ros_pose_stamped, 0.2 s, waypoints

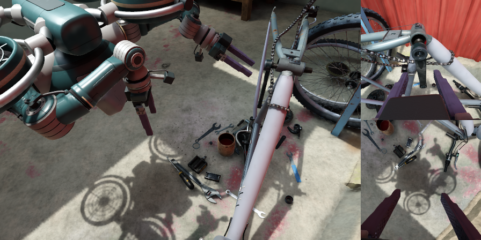R 292 38 592, 0 1 -100, 67 -74 -1, 80. L 415 369 644, 76 34 -55, 42 -91 1, 50. Camera 729 -195 1095, -53 42 -73, 71 70 -12
right_pose: {position: {x: 0.2920, y: 0.0377, z: 0.5922}, orientation: {x: -0.933, y: -0.360, z: -0.003, w: 0.006}}
right_gripper: {position: 0.0800}
left_pose: {position: {x: 0.4153, y: 0.3694, z: 0.6445}, orientation: {x: -0.859, y: -0.191, z: -0.465, w: 0.096}}
left_gripper: {position: 0.0498}

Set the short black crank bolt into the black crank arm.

right_pose: {position: {x: 0.2923, y: 0.0377, z: 0.5923}, orientation: {x: -0.933, y: -0.360, z: -0.003, w: 0.005}}
left_pose: {position: {x: 0.4124, y: 0.3680, z: 0.6464}, orientation: {x: -0.859, y: -0.192, z: -0.465, w: 0.096}}
